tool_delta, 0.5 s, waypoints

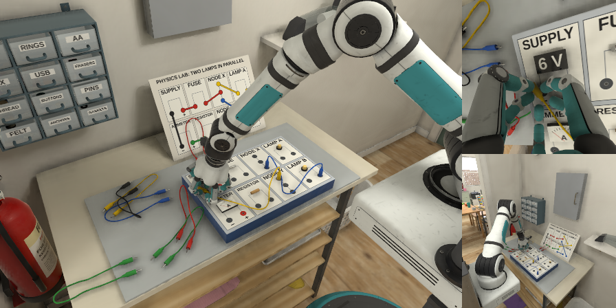R -72 748 739, -24 96 16, 79 29 -54, 36, tips 0 -26 134, 16 -5 141, 15 21 133, -15 21 133, -16 -5 141. Base. Camera 811, 1 63 77, 100 -1 0

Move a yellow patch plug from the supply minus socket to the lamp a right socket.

R500500502500500500499t500500500i497501499m500500500r500500500l503502498 B500500500
